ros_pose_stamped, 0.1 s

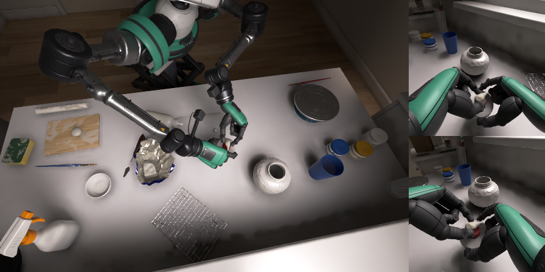R 574 -314 64, 5 64 -76, 100 -8 0, 43, tips 15 8 125, 15 87 125, 6 46 62, -10 43 56, -22 41 51. L 573 -302 97, 14 -61 -78, -97 -25 2, 8, tips 15 -31 125, 15 -63 125, 6 -44 73, -10 -40 65, -22 -39 58. Camera 650 -579 708, -23 36 -90, 82 57 2
right_pose: {position: {x: 0.5739, y: -0.3142, z: 0.0643}, orientation: {x: -0.690, y: -0.637, z: -0.253, w: 0.232}}
right_gripper: {position: 0.0434}
right_thumb: {thumb_x: 0.0154, thumb_y: 0.0078, thumb_z: 0.1246}
right_index: {index_x: 0.0151, index_y: 0.0868, index_z: 0.1254}
right_middle: {middle_x: 0.0063, middle_y: 0.0455, middle_z: 0.0624}
right_ring: {ring_x: -0.0100, ring_y: 0.0431, ring_z: 0.0558}
right_little: {little_x: -0.0218, little_y: 0.0414, little_z: 0.0509}
left_pose: {position: {x: 0.5734, y: -0.3021, z: 0.0973}, orientation: {x: 0.749, y: -0.574, z: 0.253, w: 0.210}}
left_gripper: {position: 0.0077}
left_thumb: {thumb_x: 0.0148, thumb_y: -0.0307, thumb_z: 0.1245}
left_index: {index_x: 0.0152, index_y: -0.0630, index_z: 0.1251}
left_middle: {middle_x: 0.0065, middle_y: -0.0439, middle_z: 0.0728}
left_ring: {ring_x: -0.0100, ring_y: -0.0400, ring_z: 0.0647}
left_little: {little_x: -0.0218, little_y: -0.0387, little_z: 0.0582}

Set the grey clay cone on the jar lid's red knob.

right_pose: {position: {x: 0.5739, y: -0.3139, z: 0.0644}, orientation: {x: -0.690, y: -0.637, z: -0.253, w: 0.232}}
right_gripper: {position: 0.0279}
right_thumb: {thumb_x: 0.0151, thumb_y: 0.0171, thumb_z: 0.1244}
right_index: {index_x: 0.0157, index_y: 0.0778, index_z: 0.1254}
right_middle: {middle_x: 0.0063, middle_y: 0.0455, middle_z: 0.0623}
right_ring: {ring_x: -0.0102, ring_y: 0.0434, ring_z: 0.0556}
right_little: {little_x: -0.0212, little_y: 0.0408, little_z: 0.0517}
left_pose: {position: {x: 0.5743, y: -0.3056, z: 0.0928}, orientation: {x: 0.749, y: -0.574, z: 0.254, w: 0.210}}
left_gripper: {position: 0.0056}
left_thumb: {thumb_x: 0.0150, thumb_y: -0.0316, thumb_z: 0.1243}
left_index: {index_x: 0.0151, index_y: -0.0616, index_z: 0.1247}
left_middle: {middle_x: 0.0064, middle_y: -0.0438, middle_z: 0.0725}
left_ring: {ring_x: -0.0100, ring_y: -0.0400, ring_z: 0.0645}
left_little: {little_x: -0.0215, little_y: -0.0388, little_z: 0.0582}
